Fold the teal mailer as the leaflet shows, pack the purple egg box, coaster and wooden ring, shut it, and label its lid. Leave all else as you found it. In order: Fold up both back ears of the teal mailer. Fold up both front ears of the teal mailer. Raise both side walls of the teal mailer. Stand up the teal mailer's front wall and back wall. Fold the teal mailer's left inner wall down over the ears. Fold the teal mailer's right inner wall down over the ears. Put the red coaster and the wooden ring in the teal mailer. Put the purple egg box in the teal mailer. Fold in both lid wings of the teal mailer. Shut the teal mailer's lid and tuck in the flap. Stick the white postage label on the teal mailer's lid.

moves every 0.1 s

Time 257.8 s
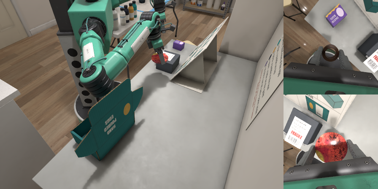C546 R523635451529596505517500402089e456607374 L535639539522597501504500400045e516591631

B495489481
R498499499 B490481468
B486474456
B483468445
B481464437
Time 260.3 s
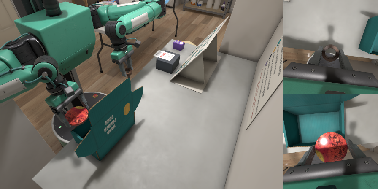C546 R438639356524596486450500413089e338606330 L481639425519597488446500416045e518591511

R546508490499507499500e545496495
R539509493500506499500
R530508495500505499500
R517511497
R506512499499501499500
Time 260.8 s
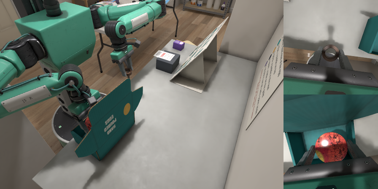C546 R454645352524596484443500418089e355605328 L481639425519597488446500416045e518591511

R500508501
hold
hold
hold
R502511502
R503525502500500501500
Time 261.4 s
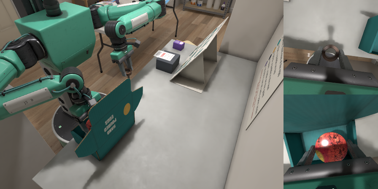C546 R455649352524596483443500418089e355607328 L481639425519597488446500416045e518591511

R502535502
R500536502
R499532501e499510499
R499526501e500507500
R499520502e501506500
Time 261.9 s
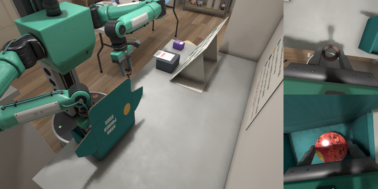C546 R455667352523596483443500418089e355613328 L481639425519597488446500416045e518591511

R500514502
R500506501
hold
hold
R498485502500500500510 L499500487
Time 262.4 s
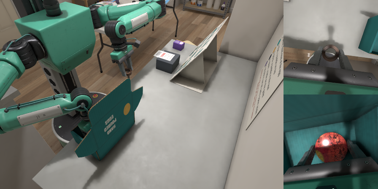C546 R455671353523596483443500418089e355614328 L481639425519597488446500416045e518591511

R497470503500500499508 L497501472
R495459503 L495501459500501500500
R495452502 L495501450
R495449499500495501500e499481501 L494502447499501500500
R494449494500489501500 L494502446499502500500
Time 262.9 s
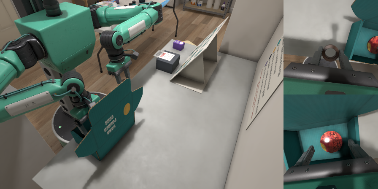C546 R453649353524596484445500416097e353607328 L479640402518598489445500416045e511592491

R493450487499482502500 L494501446
R492454482499477502500 L494501446499501499500
R492455479499474502500 L495501445499501499500
R492456478499473503500 L495502447
R492455478499473503500e500488501 L495503455498502500500
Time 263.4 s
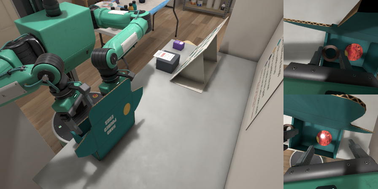C546 R449624342525597494485498401097e349601329 L476642372518598489444501417045e495594467

R492456479499473503500e504487501 L496504465
R492459480498474502500e508489501 L499508480
R493464480498473502500e511491501 L500512492
R495472480499473503500e513492501 L500508499
R497482481499474503500e513492501
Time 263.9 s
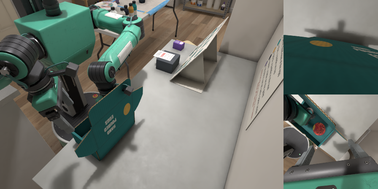C546 R446605331521598504531497405097e353595330 L475646361518597487443500418045e487597459

R499495482498474502500
R502510482498474502500
R506528484498474503500
R509539487498476503500
R508541493498482503500
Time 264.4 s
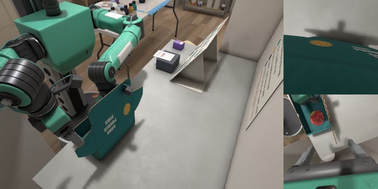C546 R448613320511599512575499434097e358598329 L475647361518597487443499418045e488597459

R506537499497489503500
R505530504497495502500e503509499
R504523506497499501500e502505499
R502512505498500501500e500503500
hold
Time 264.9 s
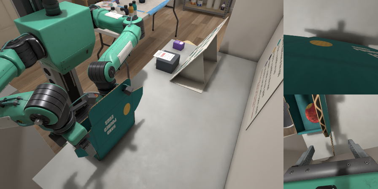C546 R450628321506599509582500443097e359602329 L475646361518597487443499418045e488597459

hold
hold
hold
hold
L499513502
L498527502501500500500
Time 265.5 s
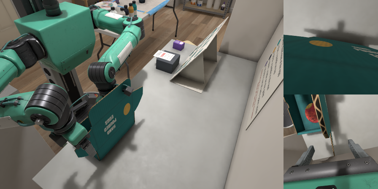C546 R450628321506599509582500443097e359602329 L475649361518597487443499418045e488598459

L499534502
L499535502
L500534502
L500528501
L499520501
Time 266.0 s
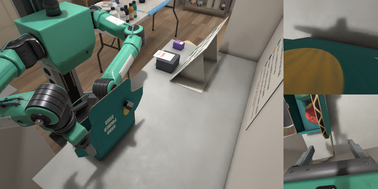C546 R450628321506599509582500443097e359602329 L475667361518598488443500418045e488608458

L499513501
L500506502
L500501502
hold
hold
L499487502500500499511
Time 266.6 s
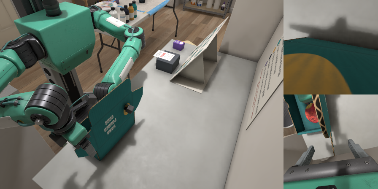C546 R450628321506599509582500443097e359602329 L474671361518598487443500418045e488610458

L498473503
L496459504
L496454505
L500457510
L504465516
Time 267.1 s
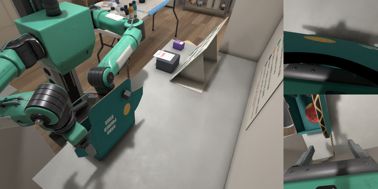C546 R450628321506599509582500443097e359602329 L473651364519597487443501418056e489599460

L512479528
L519491540
R500499502 L523498547
L524500549
L524500549
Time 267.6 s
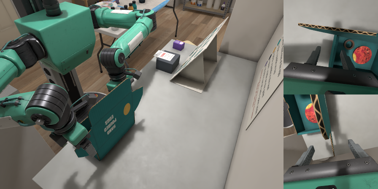C546 R450628321506599509582500443097e359602329 L483646384519597487443500418056e505595479

L524500549
L524500549500501501500
L525501549
L525501550
L524500549501500500500
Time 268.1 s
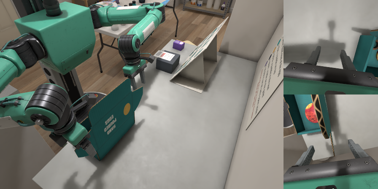C546 R450628321506599509582500443097e359602329 L497646410518597486442499419056e517596506

L524500548
L524500549
L524500549
L525500549
L525501549
